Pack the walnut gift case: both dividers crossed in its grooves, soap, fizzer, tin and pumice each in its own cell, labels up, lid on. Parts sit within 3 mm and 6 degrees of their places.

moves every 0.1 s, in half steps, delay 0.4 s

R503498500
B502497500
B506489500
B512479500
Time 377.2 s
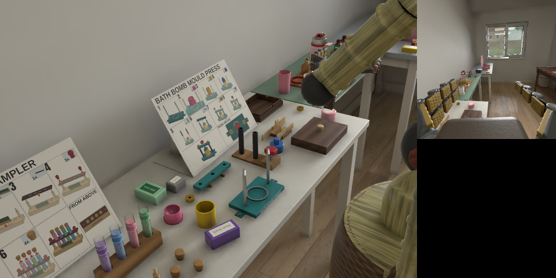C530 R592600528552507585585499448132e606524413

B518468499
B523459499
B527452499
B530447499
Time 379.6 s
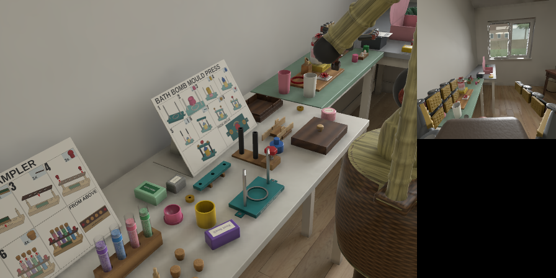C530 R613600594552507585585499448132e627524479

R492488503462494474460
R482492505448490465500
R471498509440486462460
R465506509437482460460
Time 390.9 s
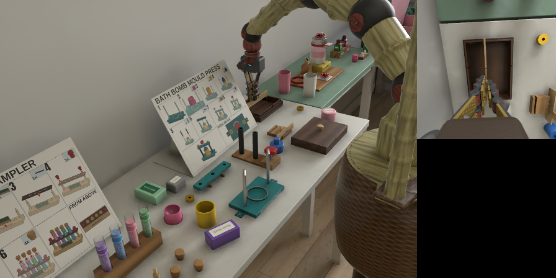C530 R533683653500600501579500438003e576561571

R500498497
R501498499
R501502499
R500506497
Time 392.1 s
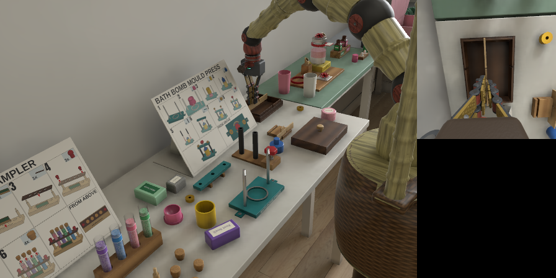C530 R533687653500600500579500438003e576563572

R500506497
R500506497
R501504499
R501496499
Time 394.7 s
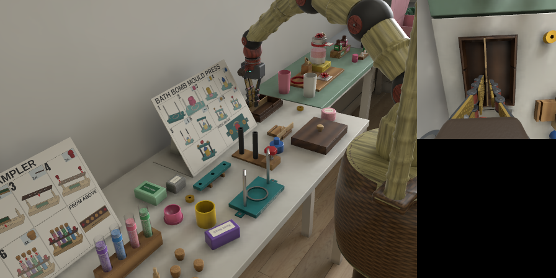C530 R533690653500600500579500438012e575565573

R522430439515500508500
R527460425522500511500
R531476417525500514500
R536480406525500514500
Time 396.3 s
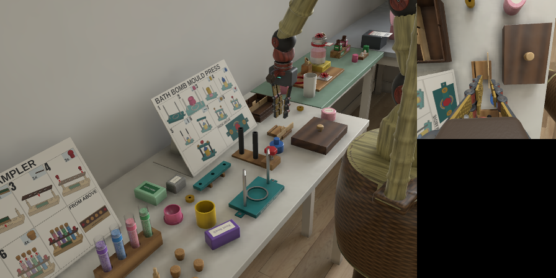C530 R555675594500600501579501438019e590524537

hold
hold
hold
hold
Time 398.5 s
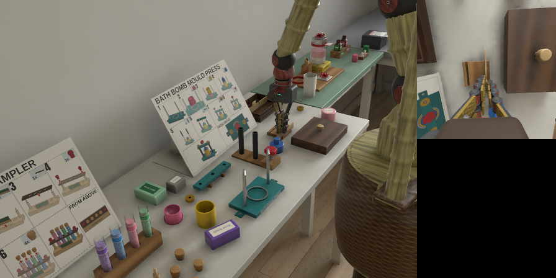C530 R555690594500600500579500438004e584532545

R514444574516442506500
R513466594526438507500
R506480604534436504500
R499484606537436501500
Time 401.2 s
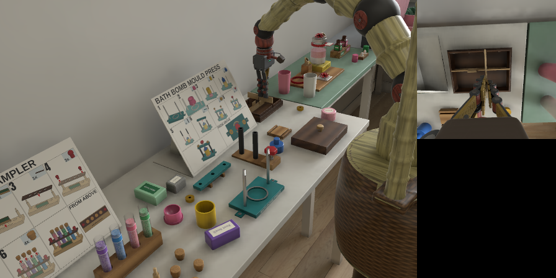C530 R545681656499600500561501579003e583558573

R501498496
R501502496
R501504496501502499500
R501504496
hold
R500500497
R500500497
hold
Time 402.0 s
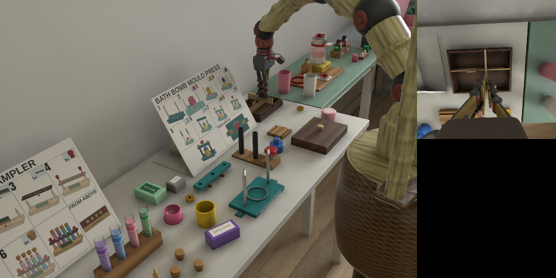C530 R545682656499600500562500579003e582558573

R500500497
R500504497
R500508497
R500508497
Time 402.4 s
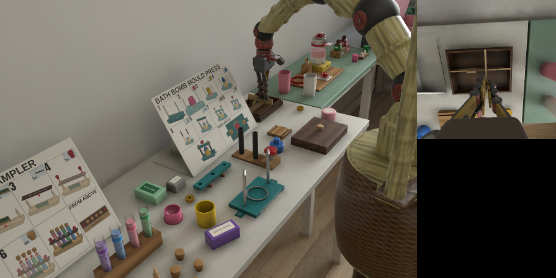C530 R545683656500600500562500578003e582559573

R501506496
R501506496
R500506497
R500508497
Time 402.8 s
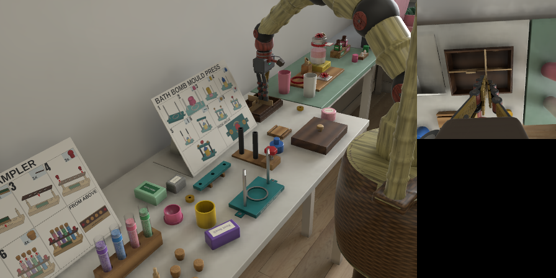C530 R545685656500600500562500578003e582560573

R500508497
R501508496
R500508497
R500508497
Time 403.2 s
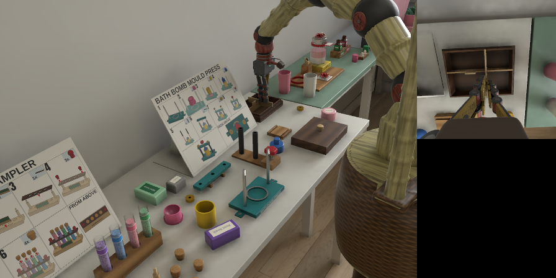C530 R545687656500600500562500578003e582561574

R500504497
R500496497
hold
hold
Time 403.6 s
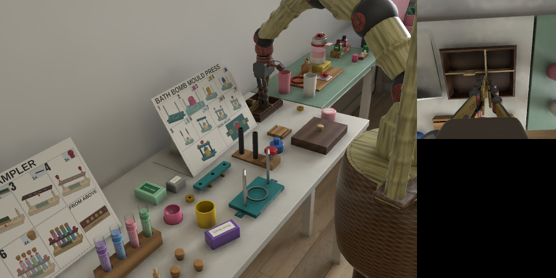C530 R545690656500600500562500578003e581563574

hold
hold
hold
R500496497500500500510
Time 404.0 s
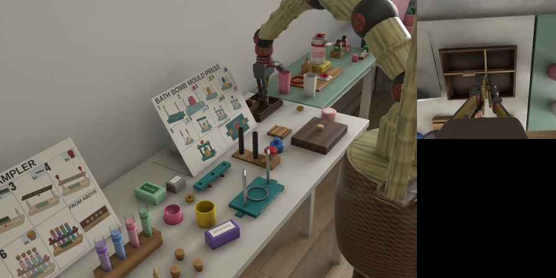C530 R545690656500600500562500578003e581563574

R500496497500500500506
hold
hold
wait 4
R501478496
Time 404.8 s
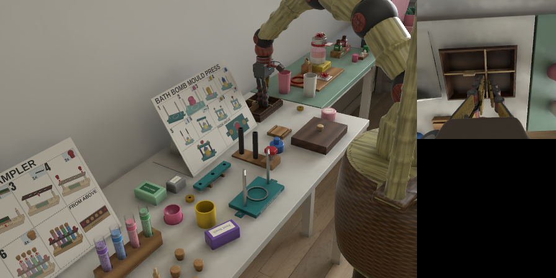C530 R545690656500600500562500578012e581563574

R500456492
R497430468503500500500
R494420438506498502540
R487430416513498506540
R482454403519498512540
R470472393525498514540
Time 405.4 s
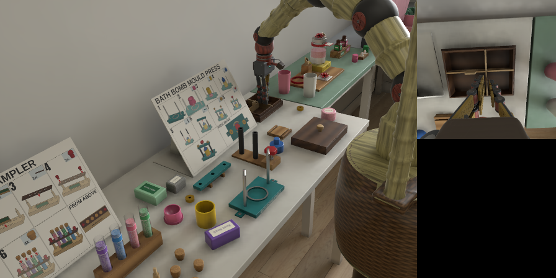C530 R545684655500600500562500578012e582556571

R456476386530498521540
R445478381527498521540
R439480382515498516540
R431486385503498511537
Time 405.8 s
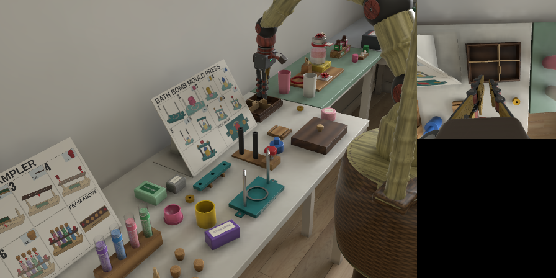C530 R541672636493599513561494579019e584535552

R425490388495498509500
R421492390492496506500
R421492390492496506500
R420492391492496506500
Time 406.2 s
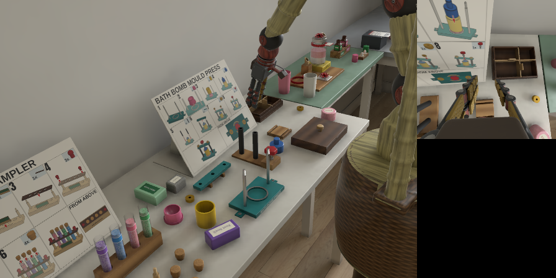C530 R529668611480594529561489578053e583524534

R420494391492496506500
R417494392490496505500
R416496393490496505500
R416496393490496505500
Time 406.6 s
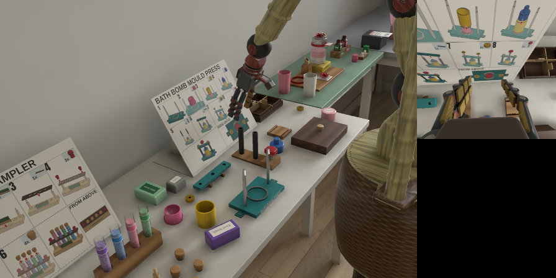C530 R512667588475594525560494580076e578522523

R419498393490496505500
R414496395492496506500
R413498396492496506500
R410502399490496502500
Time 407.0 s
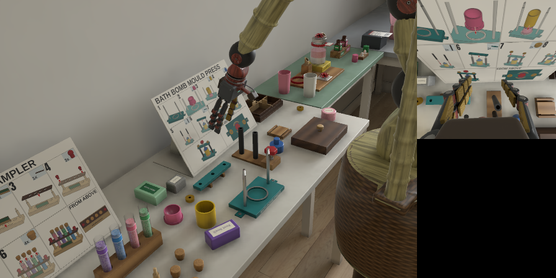C530 R494667565472594520559500581076e571522514

R408504402487498494500
R404506409486498482500
R403508419486498471500
R404514431487498467500
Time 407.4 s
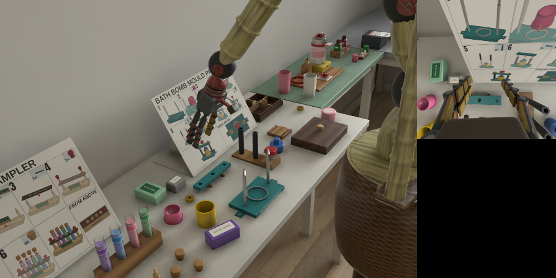C530 R478667545469594515557506582076e565524507

R407518442487498470500
R415522454492498476500
R430524467496498486500
R451524480497498495500
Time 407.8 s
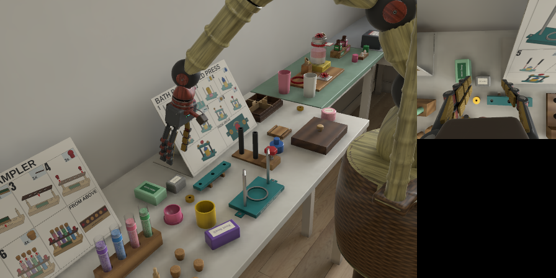C530 R455669524484599506557504582076e543538501

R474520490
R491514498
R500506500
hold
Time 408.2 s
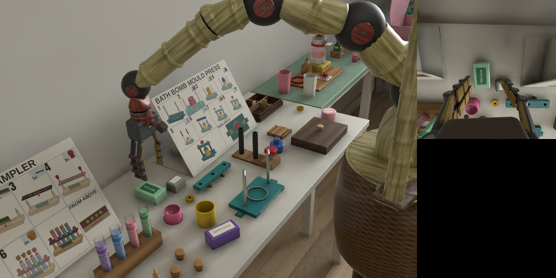C530 R438674515500600501556499583076e530552499

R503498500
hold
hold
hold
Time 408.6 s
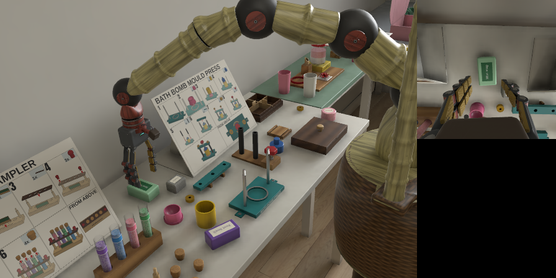C530 R434678514500600500556500583076e526558499

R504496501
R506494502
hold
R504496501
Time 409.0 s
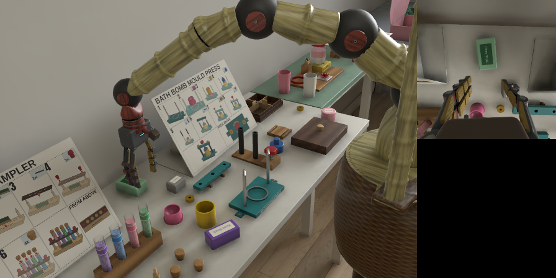C530 R434678514500600500556500583076e526558499

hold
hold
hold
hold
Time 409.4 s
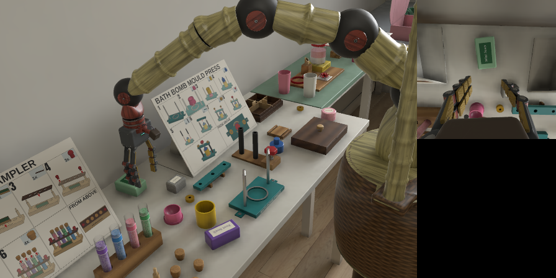C530 R435678514500600500556500583076e526558499

hold
R492486506500498503500
R477478517502498507500
R452478535503496511500
R435486546504494514500
R439494542500494503500
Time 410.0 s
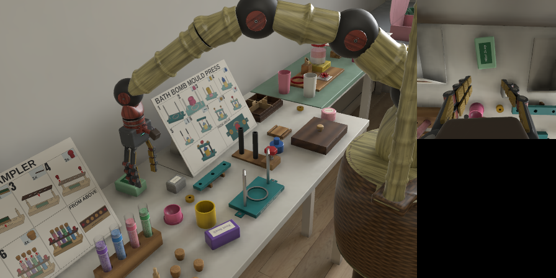C530 R434678515499600500555500583076e526558499

R454500531498496490500
R469506523498496487500
R482508514498498493500
R495506506500498497500
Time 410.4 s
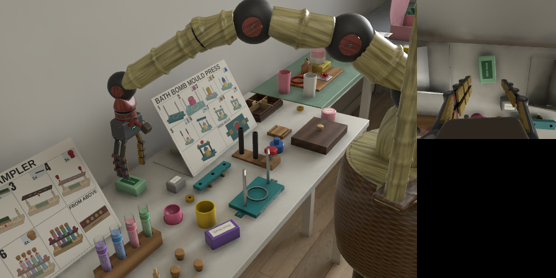C530 R422675523494600501552502585076e522566503

R501498501
Re496542502
hold
hold
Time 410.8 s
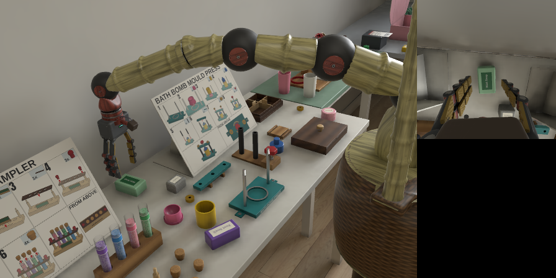C530 R416678527501600500551500586076e516582506

hold
hold
hold
hold
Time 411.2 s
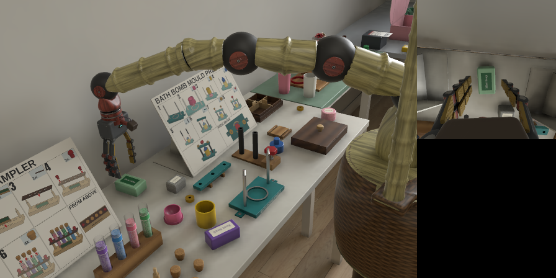C530 R416678527501600500550500586076e516583505

R506508500
R506520500500500503500
R507532498
R506532500
R507532498
R506524500499500501470
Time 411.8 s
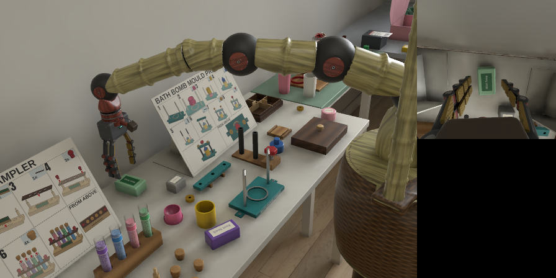C530 R416680527501600500550500586076e516584505

R506514500
R506504500
R506500500
hold
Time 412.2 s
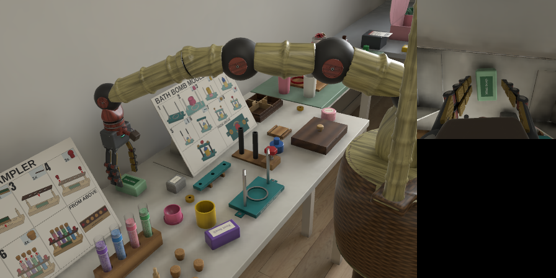C530 R416688527500600500550500586076e516587506

hold
hold
hold
R506476500
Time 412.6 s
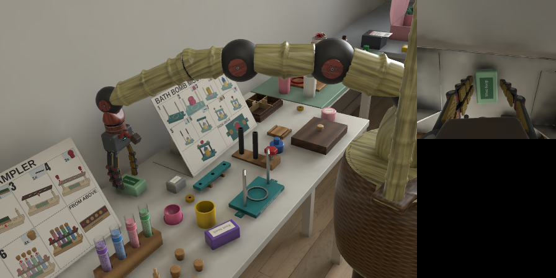C530 R416689527500600499550501586061e516588506

R508456500500498500500
R523424499500492503500
R541406499500486503500
R555402501502484504500
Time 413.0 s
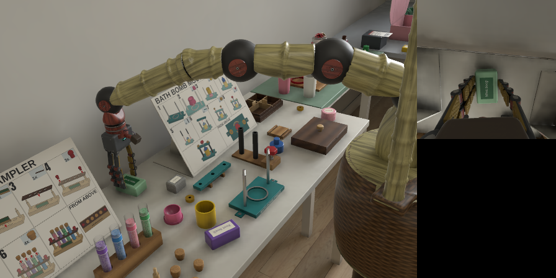C530 R416689527500600499550501586057e516588506

R568422502502484507500
R574438504505482510500
R577446507506482514500
R581452508507484517500
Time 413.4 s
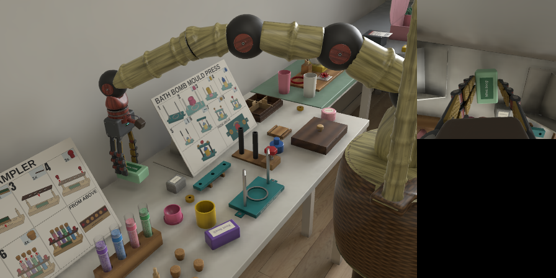C530 R423671527497600500543501590057e523565505

R587456510508484521500
R596456516513482522500
R605460521514480520500
R612464527514480515500
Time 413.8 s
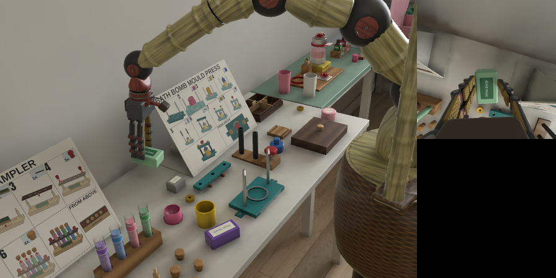C530 R437662528487599503532501595057e535547504

R617468534515478508500
R620472543514478499500
R619478550514478494500
R615480557514478491500
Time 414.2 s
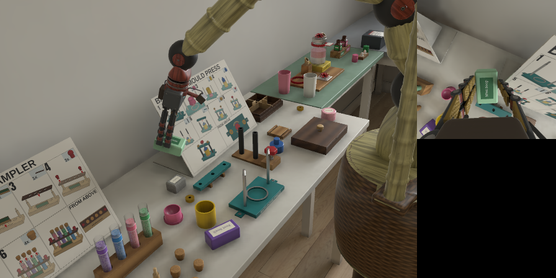C530 R457654531469595509518497598057e557527502

R613484566513478488500
R608486574513478488500
R603488583515478489500
R595490592516478488500
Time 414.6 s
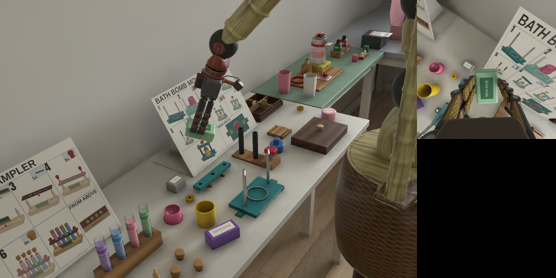C530 R483649541466593513502486599057e577516501

R588492597516478488500
R578494604515478486500
R573496610515478486500
R565498617515478486500
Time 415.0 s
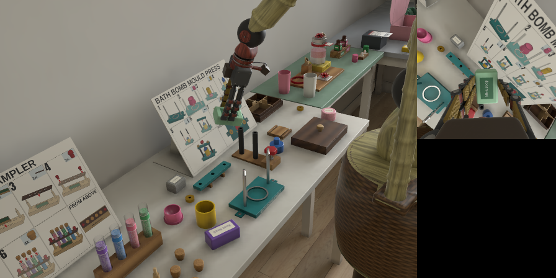C530 R507646560471594518481475595057e592511504

R557502620515478486500
R548506623507478483500
R543512624499478477500
R536518625489478477500
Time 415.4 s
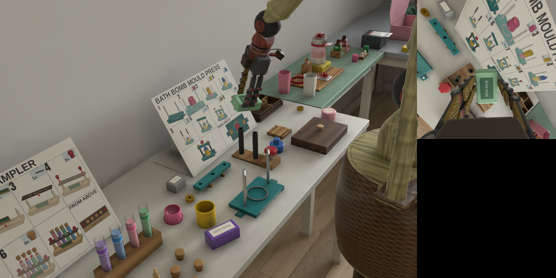C530 R521646579475594522465470589057e595511509

R530526626483478474500
R526536622480476477500
R520544616480476480500
R514554601485478487500
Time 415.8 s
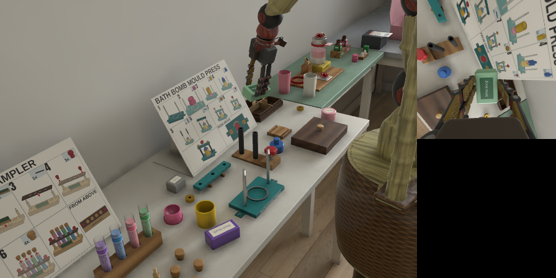C530 R531649605484597520446474580057e592516523

R509564583493480493500
R506564553500482497500
R503556530501486499500
R499538513503492500500
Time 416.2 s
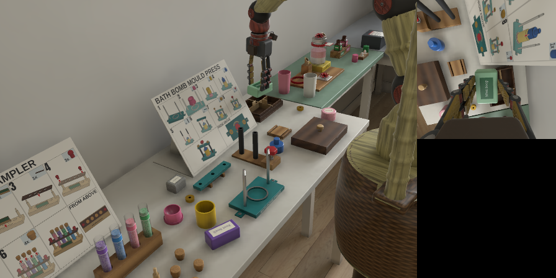C530 R536660633498600501429499570057e582537553

R500524503
R499510499501498501500
hold
hold
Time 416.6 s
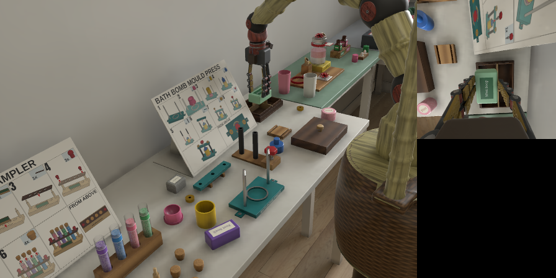C530 R537673642500600499422501562057e580548563

hold
hold
hold
R498496496
Re488496511
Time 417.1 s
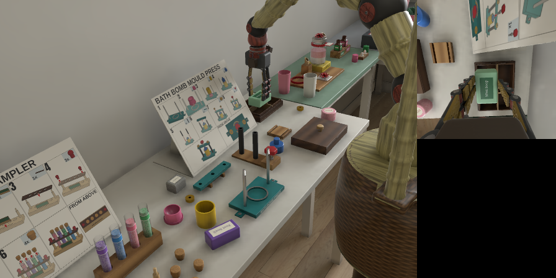C530 R537674642499600499421500562057e580549563

hold
hold
hold
hold
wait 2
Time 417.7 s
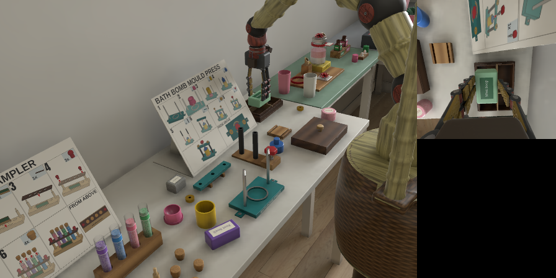C530 R536674642499600500421500562057e579549563

R500510497500500497500
R500524497
R497538497
R499540499
R500536497
R501524499
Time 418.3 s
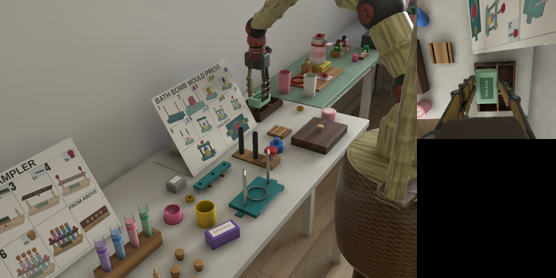C530 R536678642501600499421501562057e578551564

R501512499
R501508499500500500510
R500502497500500500509
Re488506513
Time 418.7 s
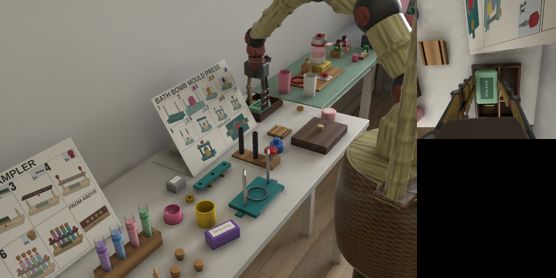C530 R536686642501600499421501562057e577556566

hold
hold
hold
hold
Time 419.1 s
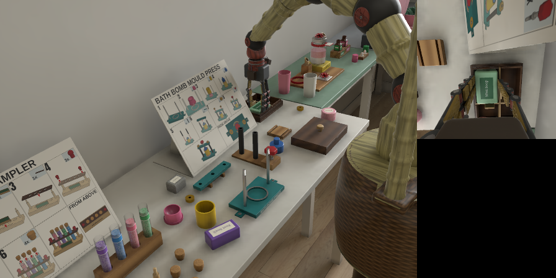C530 R536688642501600499421501562057e577556567

hold
hold
hold
R501496499
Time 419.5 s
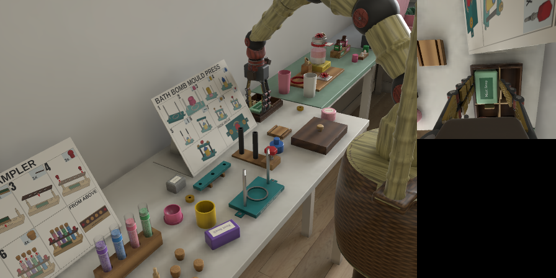C530 R536688642501600499421501561067e576556567

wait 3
R501480496
R507462495
R526438491504504501500
R552428487510506504510
R577438483520506510500
R594458479529506512500
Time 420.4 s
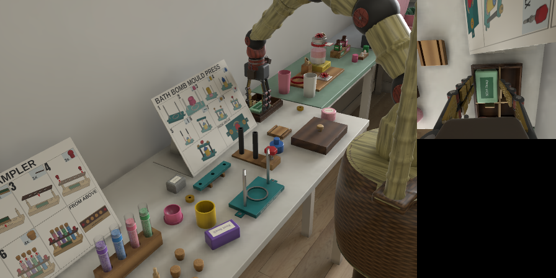C530 R536684642501600499421501562067e577554566

R606474477533506514500
R609482477535506512500
R613488475522506506500
R613492472505506497500
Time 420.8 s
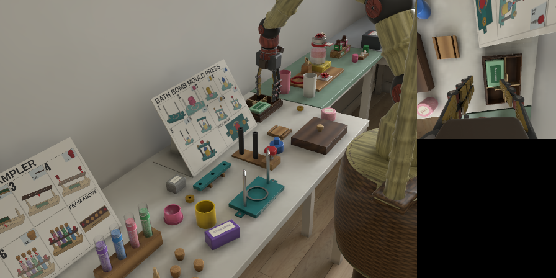C530 R552673638494599514424487564067e589536556

R615496473484508491500
R614502471467508486500
R608504475461506487500
R599510476464506489500
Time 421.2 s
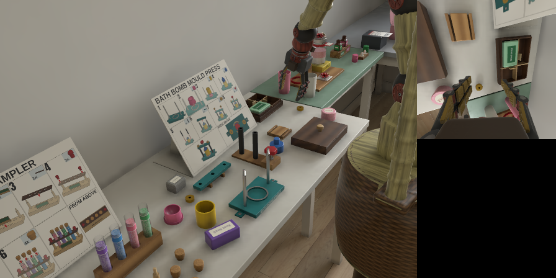C530 R576670633490595530428472564077e603526546

R581518478474506493500
R558524482486504495500
R533524487
R514518494
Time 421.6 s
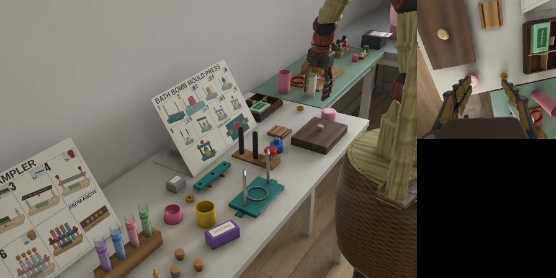C530 R599672628498600507430494572077e612527551

R504508498500502497500
hold
hold
hold
